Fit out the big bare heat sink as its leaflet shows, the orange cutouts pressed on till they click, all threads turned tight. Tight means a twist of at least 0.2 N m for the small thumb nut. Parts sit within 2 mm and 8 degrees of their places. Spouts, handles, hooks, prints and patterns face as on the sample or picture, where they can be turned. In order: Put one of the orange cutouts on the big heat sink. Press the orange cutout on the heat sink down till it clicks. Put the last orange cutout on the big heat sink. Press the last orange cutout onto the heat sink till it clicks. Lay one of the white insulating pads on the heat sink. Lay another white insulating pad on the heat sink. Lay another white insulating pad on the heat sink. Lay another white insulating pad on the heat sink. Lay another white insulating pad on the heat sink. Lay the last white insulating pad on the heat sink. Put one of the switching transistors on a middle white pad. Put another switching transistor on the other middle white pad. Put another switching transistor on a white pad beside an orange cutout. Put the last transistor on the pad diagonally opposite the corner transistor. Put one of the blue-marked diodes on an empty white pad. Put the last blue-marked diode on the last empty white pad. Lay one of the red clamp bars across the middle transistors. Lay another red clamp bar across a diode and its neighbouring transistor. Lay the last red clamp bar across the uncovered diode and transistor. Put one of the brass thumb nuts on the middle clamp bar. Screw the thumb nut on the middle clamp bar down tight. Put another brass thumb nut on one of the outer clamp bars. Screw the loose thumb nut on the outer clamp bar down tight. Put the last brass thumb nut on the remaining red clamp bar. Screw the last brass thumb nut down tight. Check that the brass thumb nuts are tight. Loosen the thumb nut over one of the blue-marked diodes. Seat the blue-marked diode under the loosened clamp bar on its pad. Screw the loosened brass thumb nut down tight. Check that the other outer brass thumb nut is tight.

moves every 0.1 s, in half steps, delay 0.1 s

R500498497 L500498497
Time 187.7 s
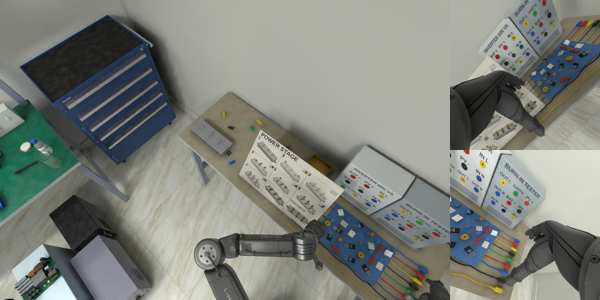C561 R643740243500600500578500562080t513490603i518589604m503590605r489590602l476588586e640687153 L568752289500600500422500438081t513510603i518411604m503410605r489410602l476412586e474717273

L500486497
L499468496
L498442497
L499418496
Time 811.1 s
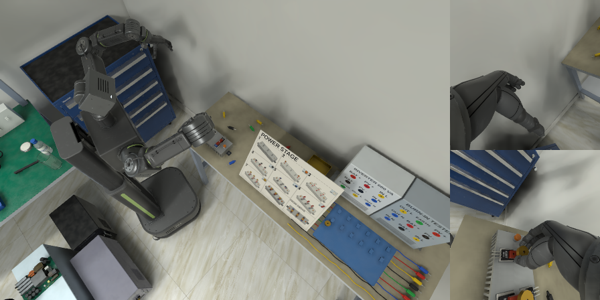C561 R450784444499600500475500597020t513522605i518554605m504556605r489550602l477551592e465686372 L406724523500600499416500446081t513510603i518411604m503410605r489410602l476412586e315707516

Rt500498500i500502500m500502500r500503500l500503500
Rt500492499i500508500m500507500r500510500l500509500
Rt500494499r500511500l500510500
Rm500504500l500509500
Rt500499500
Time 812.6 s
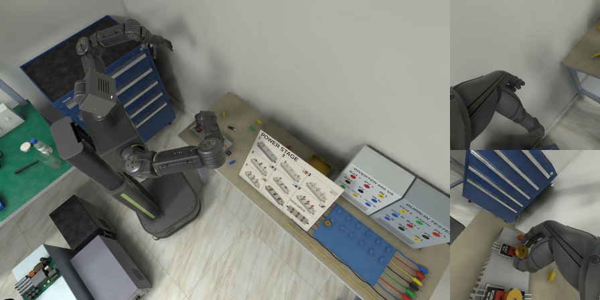C561 R451784444501600499444502583034t513516605i518563605m503563605r489563602l477565592e474708360 L406724522500600500416500446081t513510603i518411604m503410605r489410602l476412586e315707516

R498498500502394500500
R498498500502398500500t500503500i499498500m500498500r500497500l500499499
R498498500502426500500t500508500i499492500m500492500r500492500l500494499e495524556
R499498498500458500500t500506500i500493500m500494500r500494500l500495500
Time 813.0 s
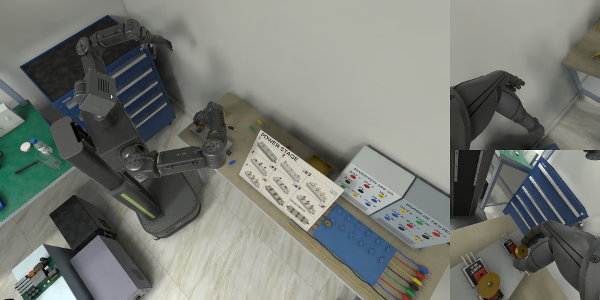C561 R451784444501600500407500536031t513518605i518562605m503562605r489561602l477564592e476721366 L406724523500600499416500446081t513510603i518411604m503410605r489410602l476412586e315707516

R499500496500486500500t500506499i500498500m500499500r500496500l500495500
R499500496500508500500t501512497i500496499m500499500r500497500l500495500
R499500498500548500500t501516495i500494498m501498499
R499500498499590498500t501513496i500495498e504466439
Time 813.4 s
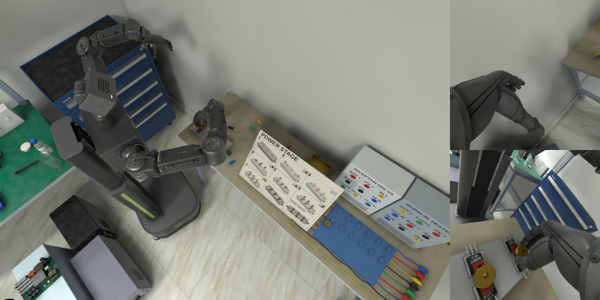C561 R451784444500600500404500526022t512523604i518557605m503558605r489556602l477558592e475722369 L406724523500600499416500446081t513510603i518411604m503410605r489410602l476412586e315707516

R497498497500622498500t502514496i500495498m500498499
R497498497500632498500t503515495i499493498e492408457
R496498499504612501500i499492498m500497499
R496496501503586503500t503516495i499490498m500496499r500499500l500499500e472382522
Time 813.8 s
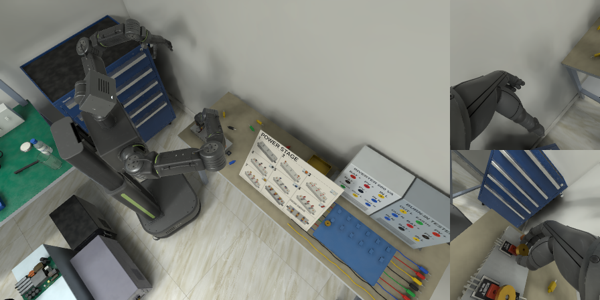C561 R451785444502600499435502576018t512525603i518557604m503556604r489554602l477556592e475714360 L406724522500600500416500446081t513510603i518411604m503410605r489410602l476412586e315707516

R496498499503568503500e466394541
R494498499500560502500e477436527
R492500498500566502500e508524485
R494500499500590500500
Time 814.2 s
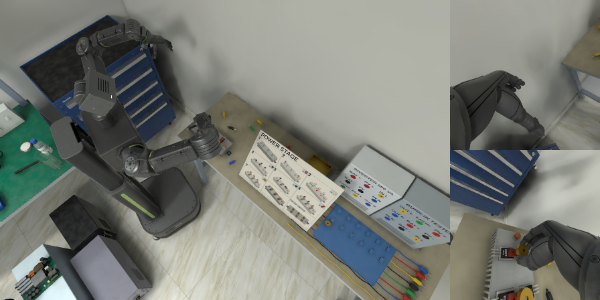C561 R450784444500600499480501598018t511525604i518556605m503556604r489553602l477555592e471696364 L406724523500600499416499446081t513510603i518411604m503410605r489410602l476412586e315707516

R500498500502618499500
R503496503503636497500e517580531
R503498503503640497500t504514495m501493498e499536582
R501498502502640499500e477480622
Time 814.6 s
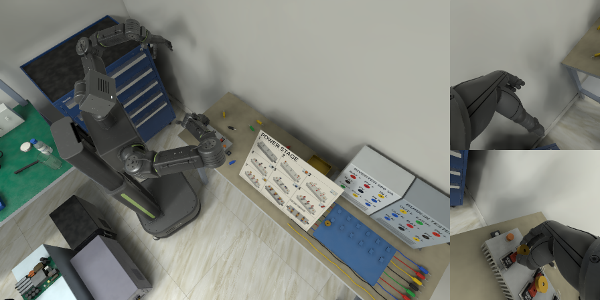C561 R450784444500600499544501590017t513527604i518556605m503557605r489553602l477555592e475709362 L406724523500600500416500446081t513510603i518411604m503410605r489410602l476412586e315707516

R502498500500640498500t502516495i499490497m500493498r500498500l500498500e453434645
R502498500500640498500e426412655
R502498499499640498500e407408649
R503498497499638498500e394418633
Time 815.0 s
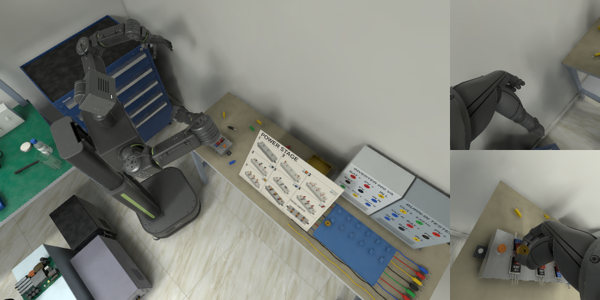C561 R450785445499600500595501530017t514526604i517555605m503556604r489551602l477553592e469703383 L406724523500600499416499446081t513510603i518411604m503410605r489410602l476412586e315707516

R503496495499638498500e407448607
R503496495500638498500e422474584
R501498496500626498500e442494564
R499498496500596498500t499517494m501496499e456498545
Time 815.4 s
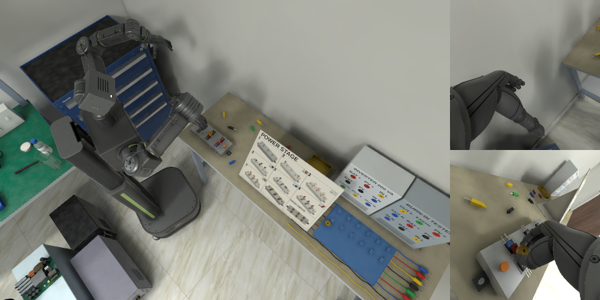C561 R451784445500600500592500460017t515525604i517555605m503555604r489551602l477553592e453692403 L405724523500600499416500446081t513510603i518411604m503410605r489410602l476412586e315707516

R499498496500562500500t499511497i500495499m501497499
R497498495500534500500t500502500i500499500m500499500e486502515
Rt501499500i500501500m499500500r500501500l500501500
Rt501499500i500501500m499501500r500502500l500502500
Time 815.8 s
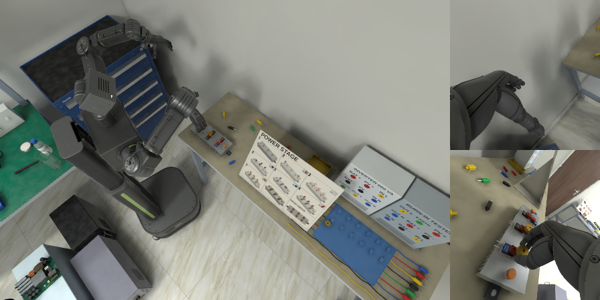C561 R451784445501600500563499423019t514524605i518556605m503556605r489551602l477553592e448692408 L406724523500600499416500446081t513510603i518411604m503410605r489410602l476412586e315707516

Rt501498500i500502500m500502500r500503500l500503500
Rt500498500i500502500m500503500r500503500l500503500
Rt499493500i500506500m500505500r500509500l500509500
Rt498494500i500506500r500509500l500509500
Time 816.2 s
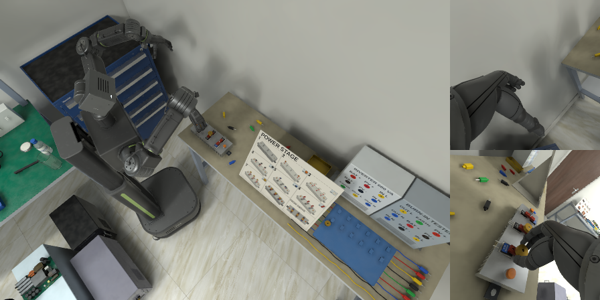C561 R451784445501600500563499422023t515522605i518558605m503558605r489554602l477556592e447691409 L406724523500600499416500446081t513510603i518411604m503410605r489410602l476412586e315707516

Rt498499500i500501500m501500500r500504500l500504500
Rt499498500i500501500m501502500r500503500l500503500
hold
Ri500501500
hold
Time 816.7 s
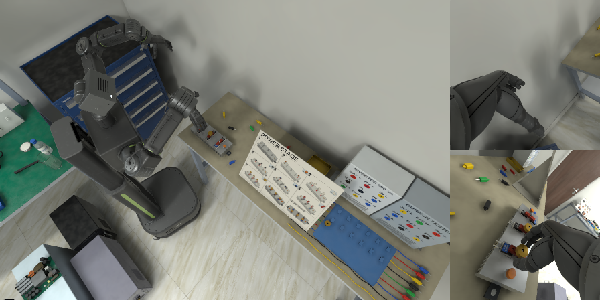C561 R451784445501600500563500422033t513517605i518563605m504562605r489562602l476564592e447691409 L406724523500600499416500446081t513510603i518411604m503410605r489410602l476412586e315707516

hold
R501498496500486500500
R501498496500468500500e515502487
R501498496500430502500e534506469
R500498498500398502500e546506455
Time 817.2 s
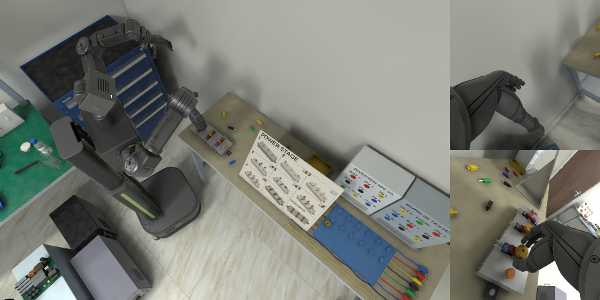C561 R451784445501600500566499425034t513516605i518563605m504563605r489563602l476565592e447691408 L406724523500600499416500446081t513510603i518411604m503410605r489410602l476412586e315707516

R499500498500374500500
R497498497502366500500e537482439
R497498497502362500500e542484426
R495498497501362502500e570514397
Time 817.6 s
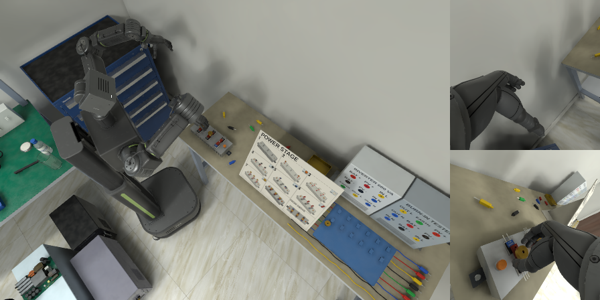C561 R451784445500600499596500474034t513516605i518563605m504563605r489563602l476565592e454690400 L406724523500600499416500446081t513510603i518411604m503410605r489410602l476412586e315707516

R497498495500362500500e578534381
R499500496502364500500e579550365
R501500494502364500500e569562356
R501500494502364500500e553560363
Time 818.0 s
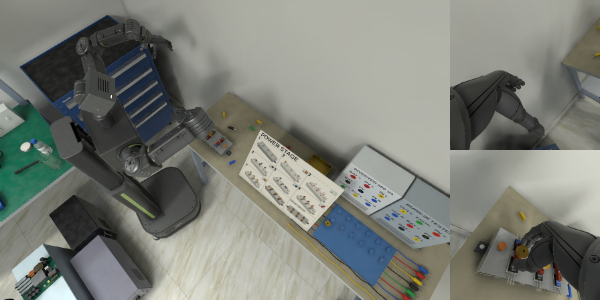C561 R450784445500600499580501560034t513516605i518563605m504563605r489563602l476565592e466693382 L406724523500600499416500446081t513510603i518411604m503410605r489410602l476412586e315707516

R501500494502364500500e536550385
R501500494501368502500e511510435
R500498498503392503500
R506494501504418501500e478444522
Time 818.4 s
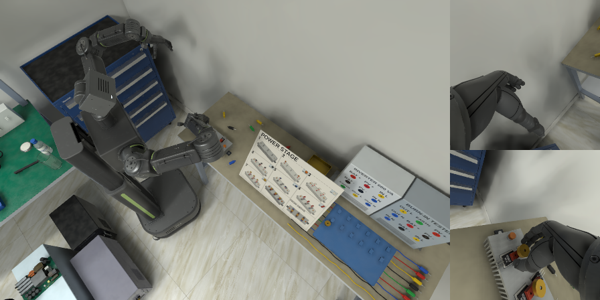C561 R450785444500600497512502599034t513516605i518563605m504563605r489563602l476565592e473701363 L406724523500600500416500446081t513510603i518411604m503410605r489410602l476412586e315707516

R507494506504440501500
R505496505504448499500
R500498500502448500500e533600458
R501500494500428500500
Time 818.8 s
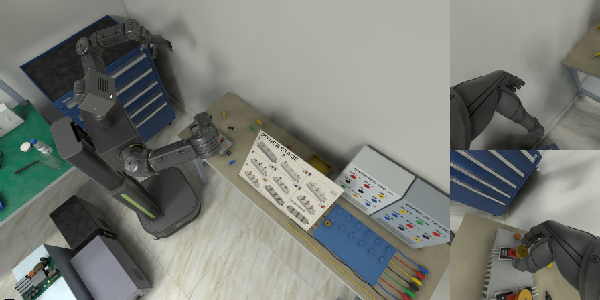C561 R451784444501600499473501596034t513516605i518563605m504563605r489563602l476565592e471697364 L406724523500600499416500446081t513510603i518411604m503410605r489410602l476412586e315707516

R504500493500400500500
R501498496501376502500
R498498500501364502500t499502500i500499500m500499500r500499500l500498500
R498498500501392502500t499506500i500494500m500494500r500493500l500493500e494544568
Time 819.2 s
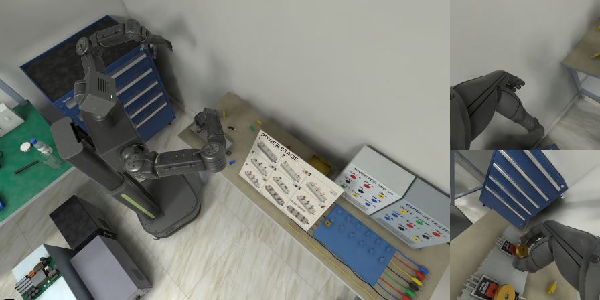C561 R451784444501600499427502568034t513516605i518563605m504563605r489563602l476565592e476717361 L406724522500600500416500446081t513510603i518411604m503410605r489410602l476412586e315707516

R498498500501434502500i500489500m500489500r500489500l500489500
R499498498500474500500t500505500m500493500r500495500l501495500
R499498496500496498500t500505500i499500500m500495500r500495500l501496500
R501500496500534498500t500501500i500498500m500499500r500496500l500497500
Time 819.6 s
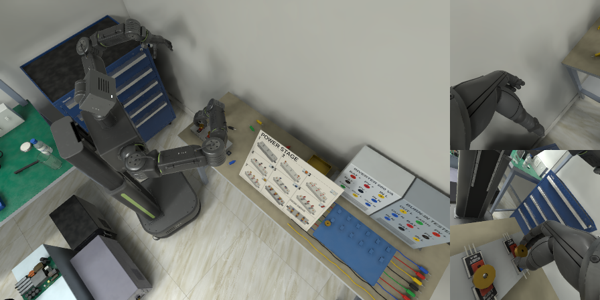C561 R451784445499600500403499526022t512521605i518556606m504555605r489555602l477556592e475723369 L406724523500600499416500446081t513510603i518411604m503410605r489410602l476412586e315707516

R501500496500578498500t501508498i500494499m500497499r500495500l500495500e505474446
R499500498500616500500t502514495i500489497m500495498
R500500498500632498500t502518494i499487496m500494497
R499498498502624500500e489402471
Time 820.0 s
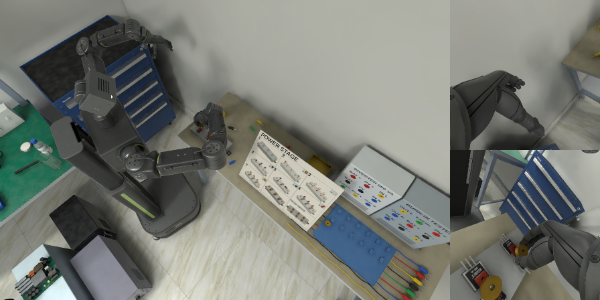C561 R451784444501600499418501557019t512524604i518556606m503555605r489550602l477552592e476720363 L406724523500600499416500446081t513510603i518411604m503410605r489410602l476412586e315707516

R499498498502604500500t504516495
R497498497503584503500e480412514
R495498497501578502500e497484495
R495500497500594502500
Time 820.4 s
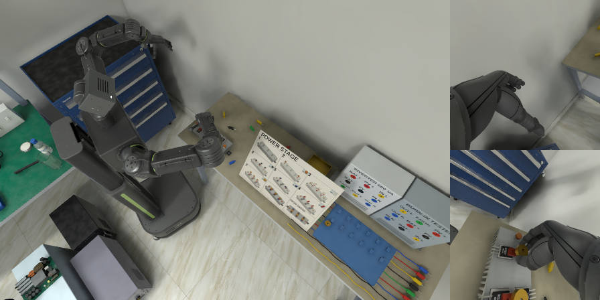C561 R451785444501600499469501595017t512525604i518556606m503554605r489550602l477551592e473703360 L406724523500600499416500446081t513510603i518411604m503410605r489410602l476412586e315707516

R497498497500616500500
R500498500503632497500
R500496500503640497500e502540570
R498498500503640497500e483486615
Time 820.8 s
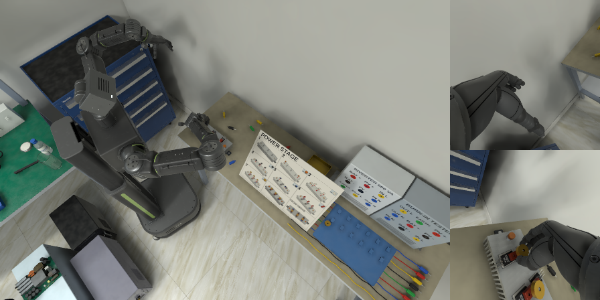C561 R451785444499600498529502596017t510525604i518556606m503555605r489550602l477551592e475712360 L406724523500600499416499446081t513510603i518411604m503410605r489410602l476412586e315707516

R498498500502640499500e459436646
R500498500500638498500e436410657
R500498500499638498500e414402654
R500498498497640497500t506516495i499487496e403414641
